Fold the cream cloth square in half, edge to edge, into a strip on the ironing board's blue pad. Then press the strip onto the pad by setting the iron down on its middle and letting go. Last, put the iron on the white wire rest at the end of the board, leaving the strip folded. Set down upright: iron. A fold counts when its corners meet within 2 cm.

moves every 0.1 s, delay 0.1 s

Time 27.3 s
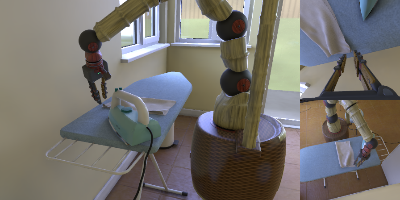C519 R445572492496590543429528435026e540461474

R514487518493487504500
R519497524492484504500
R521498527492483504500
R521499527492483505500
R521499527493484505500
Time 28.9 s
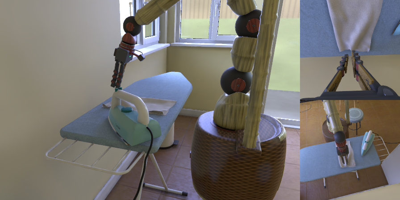C519 R461565514469594511468500405012e572450486

hold
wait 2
R502493499500501500540
R503486496500503500540
R504474491500507501540
R505464487500510500540
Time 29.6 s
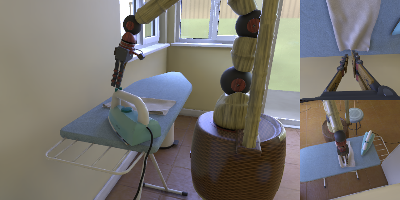C519 R462563513469594511466500406012e573449485

R506453483500512500540
R507449480499513500540
R509451473499514500540
R512459465499514499538
R514470456500512499500
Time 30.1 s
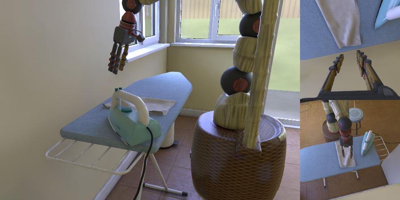C519 R465541503472594517447499415050e584447482

R515481450500510499500
R517492447499508500500
R517498446499507500500
R518502445499507499500
R517502445499507499500
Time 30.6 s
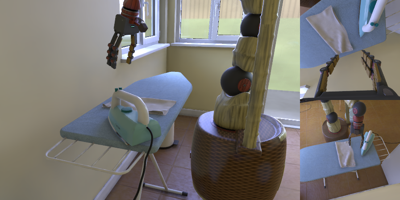C519 R472533478475594522432500426079e590446481

R517503445499506499500
R518502445499506500500
R518502445499507500500
R518501446499507499500
R516502450499506499500
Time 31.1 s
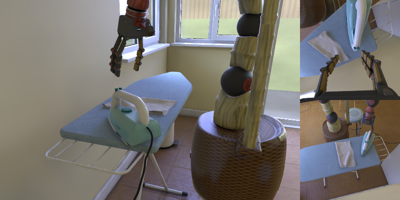C519 R481534449478594525424500435079e586446478

R514502457498505499500
R510501470
R507500482499502500500
R504499492499501500500
hold
